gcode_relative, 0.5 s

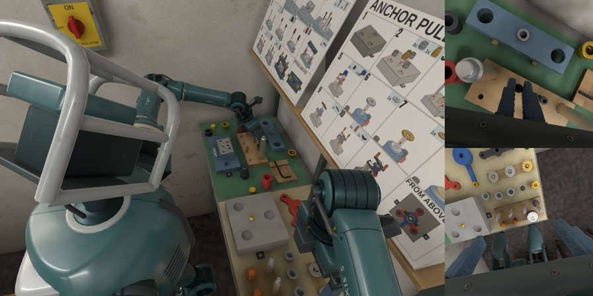R 383 -97 1122, 0 0 -100, 0 -100 0, 110. L 452 535 891, 40 13 -91, 31 -95 0, 12. Base. Camera 202 -268 1605, 9 72 -69, 99 -16 -3

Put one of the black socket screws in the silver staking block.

T2 G91 G1 X-25.7 Y-1.1 Z68.9 A0.0 B0.0 C0.0 S0.0
